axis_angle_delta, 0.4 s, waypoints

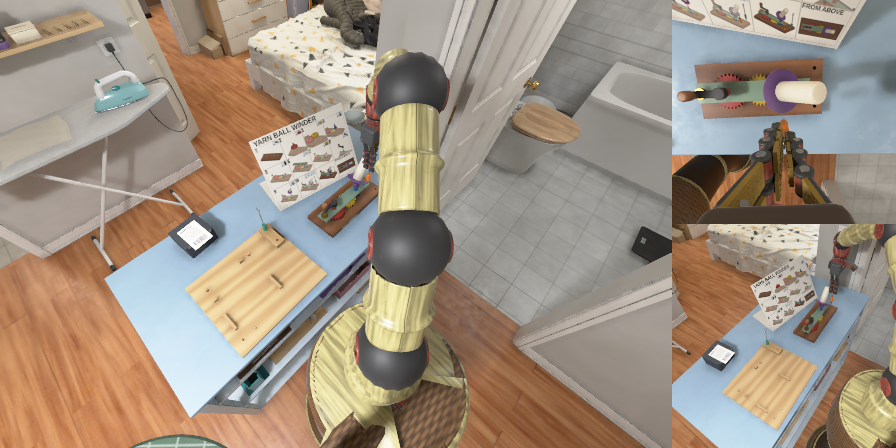R 495 -473 228, -1 1 -100, 8 -100 -1, 3. Base. Camera 30 136 967, 41 -38 -83, -68 -73 0

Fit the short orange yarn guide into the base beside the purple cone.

position: 0.9 -7.8 -4.0; rotation: -0.87 -0.27 0.40 0.6; gripper: 0.0
base: 0.0 -0.1 0.0
